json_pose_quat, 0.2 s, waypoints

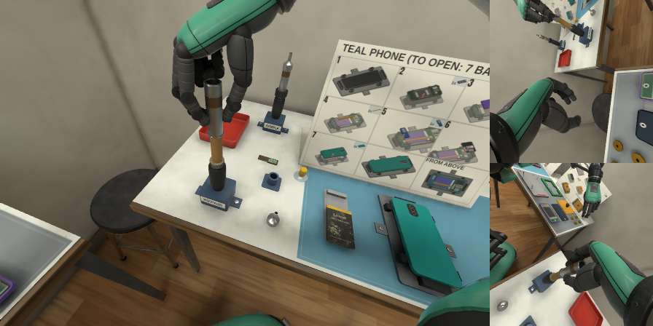R 432 -53 1013, -1 1 -100, 10 100 1, 15, tips 15 32 124, 23 62 125, 7 63 125, -11 43 56, -22 42 51. L 458 311 966, 41 10 -91, -24 97 -1, 32, tips 15 -23 124, 24 -70 125, 6 -71 125, -10 -40 66, -21 -39 59. Base. Head -16 30. Camera 217 -25 1146, 64 -24 -73, -26 -96 8
{"right": {"position": [0.432, -0.053, 1.013], "rotation": [0.006, -0.048, -0.999, -0.003], "gripper": 0.015, "thumb": [0.015, 0.032, 0.124], "index": [0.023, 0.062, 0.125], "middle": [0.007, 0.063, 0.125], "ring": [-0.011, 0.043, 0.056], "little": [-0.022, 0.042, 0.051]}, "left": {"position": [0.458, 0.311, 0.966], "rotation": [0.216, -0.118, 0.969, 0.023], "gripper": 0.032, "thumb": [0.015, -0.023, 0.124], "index": [0.024, -0.070, 0.125], "middle": [0.006, -0.071, 0.125], "ring": [-0.010, -0.040, 0.066], "little": [-0.021, -0.039, 0.059]}, "base": [0.000, 0.000, 0.000], "head": [-0.280, 0.525]}

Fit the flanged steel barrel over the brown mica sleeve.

{"right": {"position": [0.432, -0.053, 1.011], "gripper": 0.000, "thumb": [0.016, 0.042, 0.121], "index": [0.022, 0.055, 0.123], "middle": [0.007, 0.060, 0.124], "ring": [-0.011, 0.043, 0.055], "little": [-0.021, 0.041, 0.051]}, "left": {"gripper": 0.033, "index": [0.024, -0.071, 0.125], "ring": [-0.010, -0.041, 0.065]}}
